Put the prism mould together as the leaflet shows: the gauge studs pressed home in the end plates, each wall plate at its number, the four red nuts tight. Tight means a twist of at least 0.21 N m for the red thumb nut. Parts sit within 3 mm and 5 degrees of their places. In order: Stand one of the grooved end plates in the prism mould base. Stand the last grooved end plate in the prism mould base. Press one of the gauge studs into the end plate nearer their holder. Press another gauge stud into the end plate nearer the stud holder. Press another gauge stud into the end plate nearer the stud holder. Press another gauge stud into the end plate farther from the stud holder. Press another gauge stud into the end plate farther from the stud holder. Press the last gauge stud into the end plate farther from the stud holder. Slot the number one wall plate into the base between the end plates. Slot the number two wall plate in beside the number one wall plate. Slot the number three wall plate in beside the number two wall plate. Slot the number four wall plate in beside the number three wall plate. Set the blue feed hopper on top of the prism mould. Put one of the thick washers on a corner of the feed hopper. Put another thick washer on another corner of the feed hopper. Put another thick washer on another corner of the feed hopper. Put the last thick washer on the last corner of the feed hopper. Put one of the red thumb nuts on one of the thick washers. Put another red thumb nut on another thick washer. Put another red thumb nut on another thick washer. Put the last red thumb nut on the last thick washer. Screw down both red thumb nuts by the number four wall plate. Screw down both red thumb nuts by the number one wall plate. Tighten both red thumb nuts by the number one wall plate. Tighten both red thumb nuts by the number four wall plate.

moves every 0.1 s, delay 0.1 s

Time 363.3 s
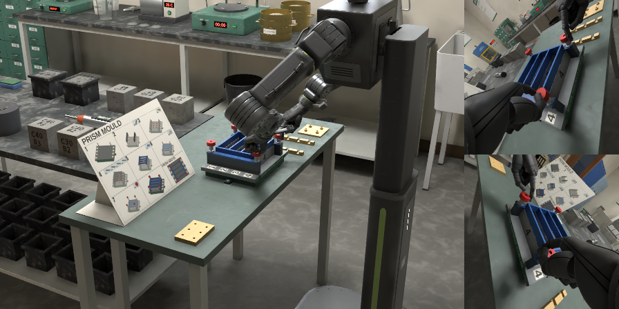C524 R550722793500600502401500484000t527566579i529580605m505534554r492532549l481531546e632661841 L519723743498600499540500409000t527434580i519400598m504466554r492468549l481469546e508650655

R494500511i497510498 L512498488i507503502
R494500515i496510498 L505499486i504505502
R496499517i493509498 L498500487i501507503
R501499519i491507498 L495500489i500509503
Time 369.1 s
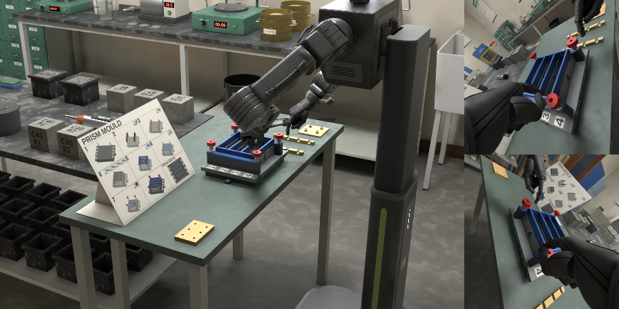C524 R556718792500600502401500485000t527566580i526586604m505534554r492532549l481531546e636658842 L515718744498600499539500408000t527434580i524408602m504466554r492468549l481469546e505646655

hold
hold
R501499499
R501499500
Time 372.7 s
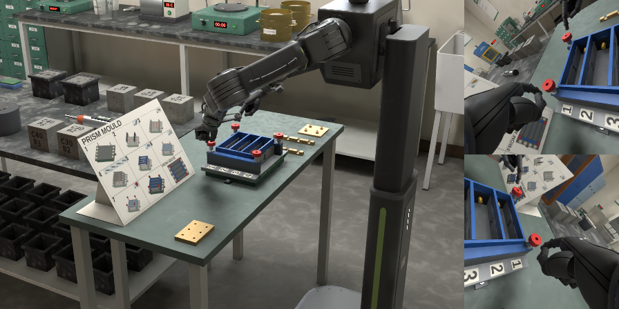C524 R515718825500600502401500484000t527566580i524592602m505534554r492532549l481531546e608656848 L477718755498600499539500408000t527434580i524408602m504466554r492468549l481469546e494638668

R501510499 L501511501
R501511499 L501512502501500500500
R504508493 L498508507
R505504485 L496504513
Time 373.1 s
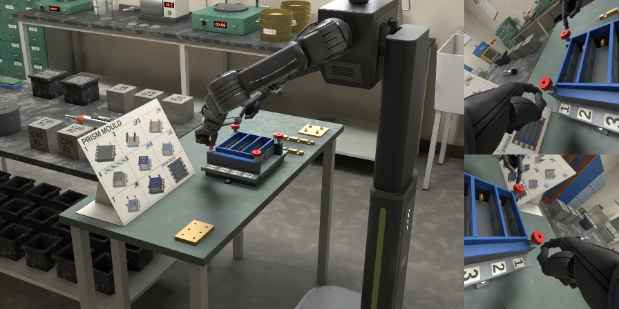C524 R516721824500600502401500484000t527566580i524592602m505534554r492532549l481531546e608657847 L477721756498600500539500408000t527434580i524408602m504466554r492468549l481469546e495640670

R503500481 L498501517
R499498481 L502500517
R496499483i500501499 L506500516
R494499484i501502499 L509501514i502499500
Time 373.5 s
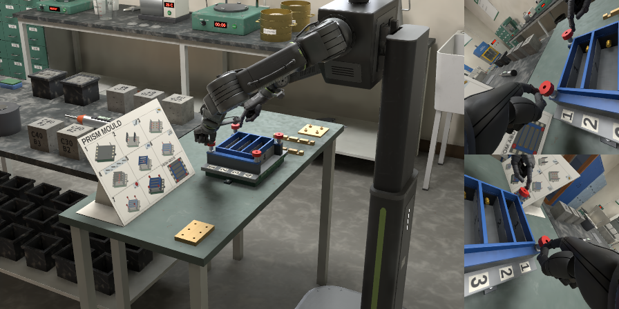C524 R516721818500600502401500485000t527566580i522587604m505534554r492532549l481531546e608659845 L476722761498600500540500408000t527434580i521410602m504466554r492468549l481469546e494642675

R492500487i502507497 L512501511500501500500i503498500
R490500490i503510497 L514500508i504499500
R488501496i503512496 L516500504
R487501500i501512496 L516500500i505504501
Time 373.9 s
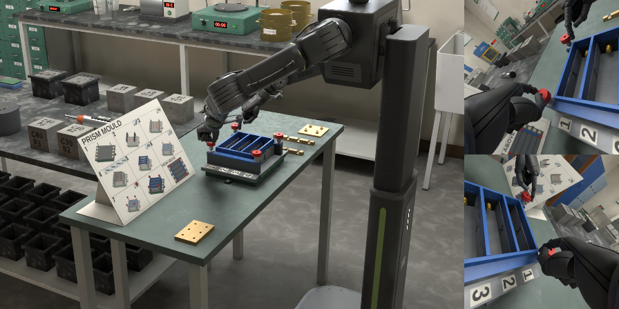C524 R513722815500600502401500484000t527566580i526588603m505534554r492532549l481531546e605661843 L479722765498600500540500408000t527434580i521402600m504466554r492468549l481469546e494644677

R488500505 L516499496i504506502
R489499508i499507497 L514499491i505506502
R493499512i498504498 L510499488i503508503
R496499514500501501500i497502499 L505499486i501509504
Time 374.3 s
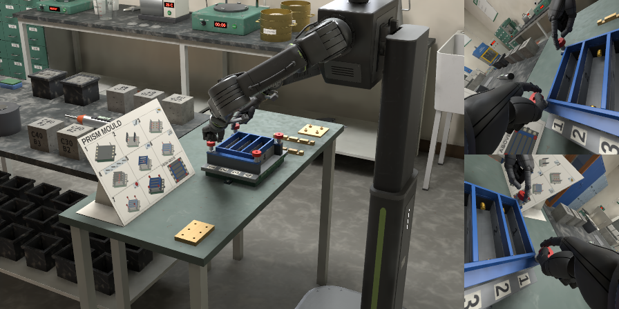C524 R509722816500600502401500484000t527566580i529597599m505534554r492532549l481531546e602661843 L483722763498600500539501408000t527434580i528404600m504466554r492468549l481469546e495644674

R501499515i496499501 L501499486
R504499515i495497502 L497499486i499507503e499492492
R508498513i494495503 L493499488i497506502
R511498509i494494503 L490499491i496504501
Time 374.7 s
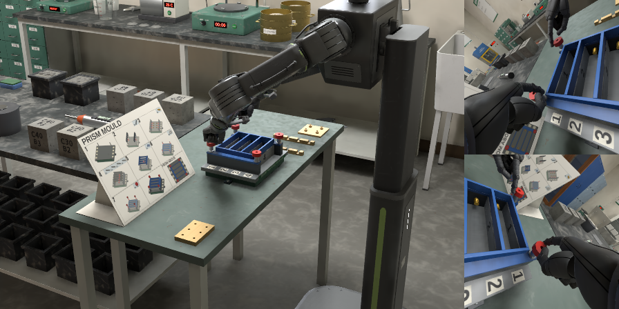C524 R509722821499600502401500484000t527566580i525601598m505534554r492532549l481531546e603660844 L483721759498600500538501408000t527434580i531411603m504466554r492468549l481469546e495643671

R514498505i496492504 L487500494i495502501
R515499501i498491504 L486500498i494499500
R514499496i499490504 L486501502i494497500
R512500492i501493503 L488501507i496495499
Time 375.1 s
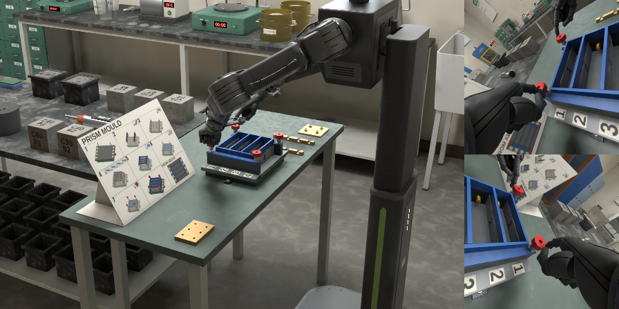C524 R513721822499600502401499485000t527566580i518598600m505534554r492532549l481531546e605659845 L479722758498600500538501408000t527434580i526418605m504466554r492468549l481469546e495641671

R509500488i503493503 L492501510i497491498
R506500485i505494503 L497500512i497488497
R502501484i507495502 L502500513i499488496
R497500484i507499501 L506500513i500487496
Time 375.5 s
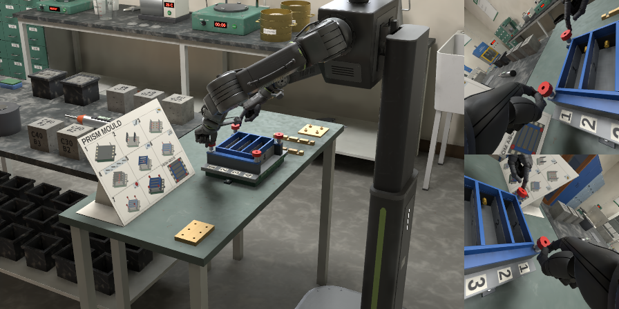C524 R515721818499600502401499486000t527566580i518584605m505534554r492532549l481531546e608660844 L476722761498600500539500408000t527434580i518415604m504466554r492468549l481469546e494641675

R494500487i506502500 L510500512i502489496
R491500491i505503499 L513499509i504492497
R489501495i506507498 L516499505i505495498
R487501499i505509497 L516499500i506498499
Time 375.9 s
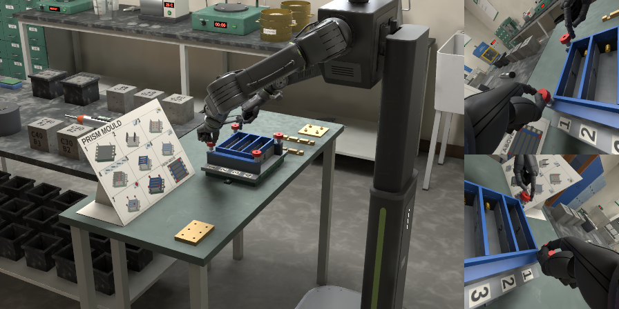C524 R513722815499600502401500485000t527566580i525580606m505534554r492532549l481531546e605662843 L479722765498600500539500408000t527434580i518401599m504466554r492468549l481469546e494643677

R488501504i503510497 L515499496
R489500508500500500500i501510497 L512499492i504503501
R492500512i499510497 L508499489i505503501
R495499515i496510497 L504499487i504505502
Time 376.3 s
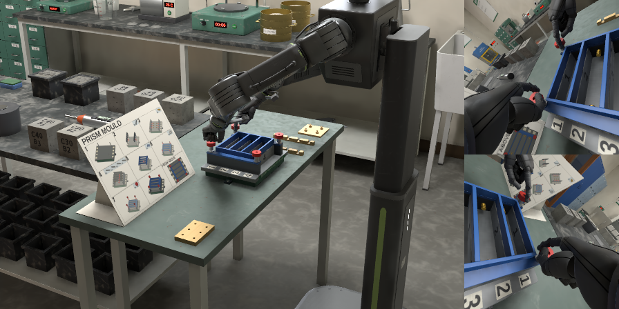C524 R509722816500600501401500483000t527566580i532590602m505534554r492532549l481531546e602661842 L483722763498600500539501408000t527434580i526398597m504466554r492468549l481469546e495644674

R500499516i494508497 L501499487i502507503
R505499515i493504499 L498499487i500508504
R509499513i494500500 L493499488i498509504
R512498510i495496502 L490499490i496508504
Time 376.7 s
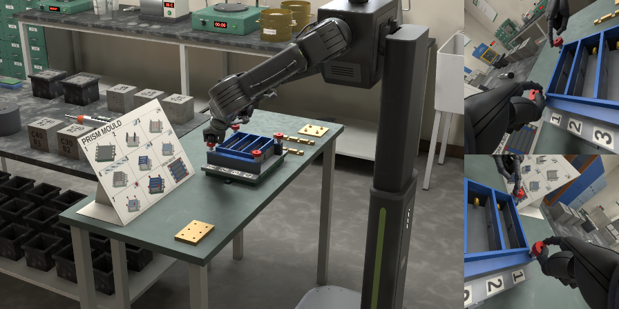C524 R510722821499600501401500484000t527566580i527603597m505534554r492532549l481531546e603660844 L483722760498600500538501408000t527434580i533403599m504466554r492468549l481469546e496643671

R513498505i495493503 L486500494i493508504
R514499500i497492504 L484500497i491506504
R513499495i499490505 L483501501i488506504
R511499491i500491505 L483502504i484506504
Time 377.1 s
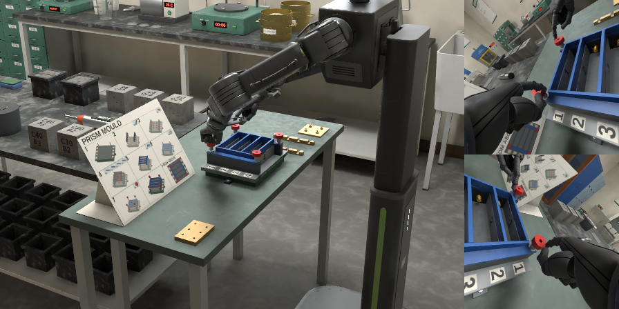C524 R513722822499600502401499485000t527566580i519600598m505534554r492532549l481531546e605659845 L481721759498600501536501407000t527434580i538409601m504466554r492468549l481469546e495642671

R507500487i502492504 L485503506i482504503
R503501485i504494502 L486505508i480502502
R497501484i505496501e497502498 L489506510i478500502
R493502486i505499500 L492505510i477498501
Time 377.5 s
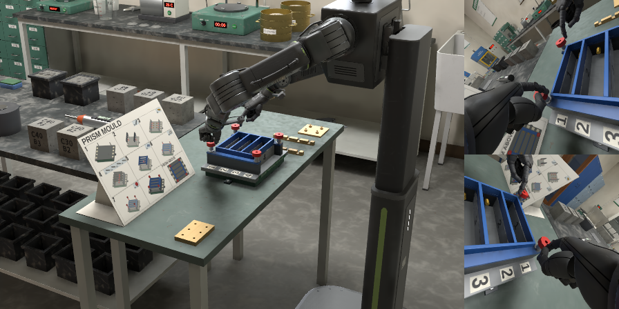C524 R517721818499600502401499485000t527566580i520589603m505534554r492532549l481531546e608660844 L480721762499600502535502406000t527434580i538418603m504466554r492468549l481469546e494642675

R490502489i504499500 L496505509i476497501
R487502492i505501500 L500505507i475496500e500505508
R485502495 L504504502i476498500
R485502498 L508503496i484505501
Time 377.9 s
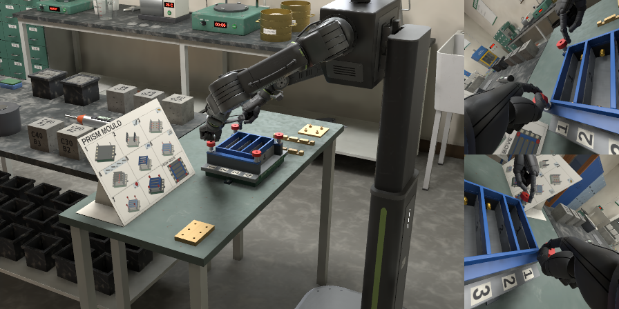C524 R513722815499600501401499484000t527566580i527583604m505534554r492532549l481531546e605661843 L480722766498600501537501407000t527434580i516405601m504466554r492468549l481469546e494643677

R487501503i500508498 L511500491i491506501
R490500507i498507499 L512500489i496508502
R493500512i497508498 L509499487i500509504
R497499515i495507498 L507499485i502515507
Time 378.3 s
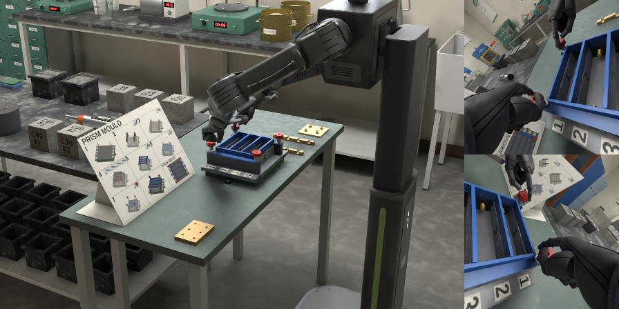C524 R509723816499600501401500483000t527566580i531592602m505534554r492532549l481531546e602661843 L483722764498600500538500408000t527434580i509396595m504466554r492468549l481469546e495644675

R502499515i494506498 L503498483i504514507
R507498513i494502500 L501498482i504521510
R511497510 L497499483i504524511
R512498507i496495502 L492502487i504523510
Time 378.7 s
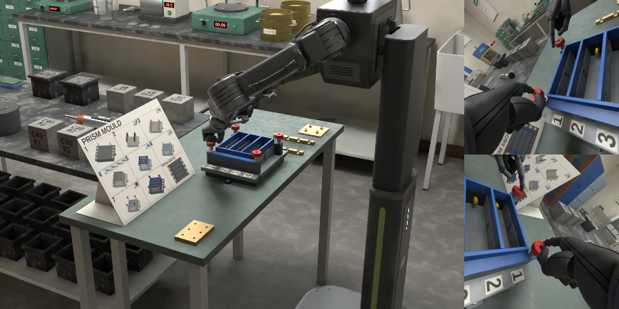C524 R510722821499600501401499484000t527566580i525604597m505534554r492532549l481531546e603660844 L483721760498600501539502408000t527434580i514398597m504466554r492468549l481469546e496643671

R512499505i497492504 L487504493i503522508
R513500502i499490504 L486505496i502522507
Ri501490504 L490505497
Ri503489505 Li499520506
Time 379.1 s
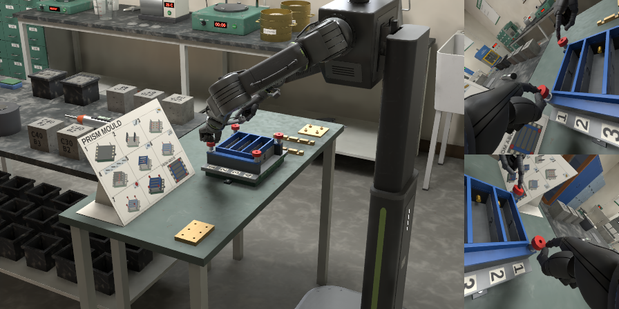C524 R514722822499600501401499485000t527566580i519598599m505534554r492532549l481531546e606659845 L480720759498600503538503407000t527434580i524404600m504466554r492468549l481469546e495641671

Ri504489504 L496507495i498520506
Ri505493503 Li497520506
R500500498i505494502 Li496521506
Ri503496501 Li495523506
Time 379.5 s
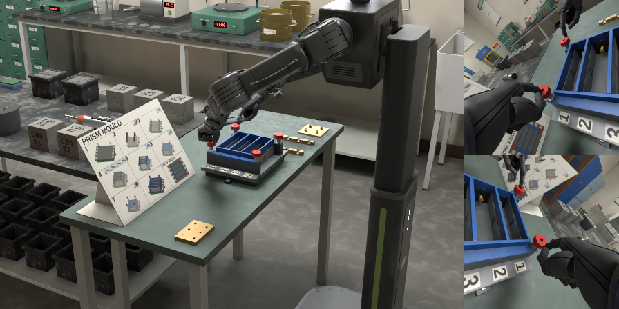C524 R514722822499600501401499485000t527566580i521589603m505534554r492532549l481531546e606659845 L479720759498600503538504407000t527434580i527406601m504466554r492468549l481469546e495641671

R502500496i504498500 L496507496i494523505
R505500492i504499500 L491507498i494522505
R506500489i505500500 L487507502i494522505
R504500487i503503499 L485506508i493521504
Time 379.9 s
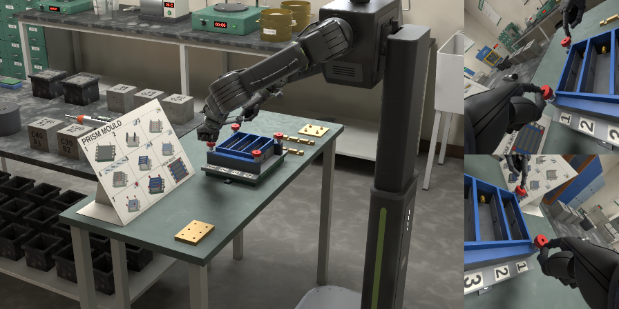C524 R516722821499600501401499485000t527566580i525587603m505534554r492532549l481531546e607659845 L478720760498600504537504407000t527434580i529411603m504466554r492468549l481469546e494641672

R500500486i500505499 L486502509
R496501487i498505499 L488495506i490516503
R492502489i499505499 L491493502
R490501490i499505498 L496494499i493509501
